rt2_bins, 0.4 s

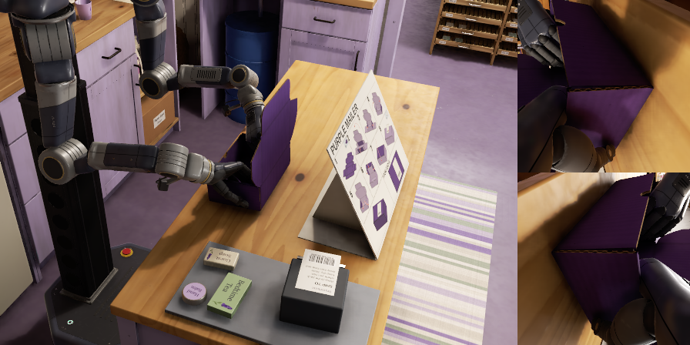R 522 -127 930, 72 0 -70, -1 100 0, 4, tips 14 36 123, 21 56 124, 4 55 126, -13 57 121, -27 56 109. L 520 92 928, 72 0 -69, 0 100 0, 5, tips 13 -38 124, 21 -57 123, 4 -57 125, -12 -57 122, -27 -58 109. Base. Camera 897 -1153 1810, -26 77 -59, 94 35 4

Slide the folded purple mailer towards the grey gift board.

0 129 128 127 128 128 128 255 128 128 128 128 128 128 128 128 128 128 128 128 128 128 128 130 128 127 128 128 128 255 128 128 128 128 128 128 128 128 128 128 128 128 128 128 128 128 128 128
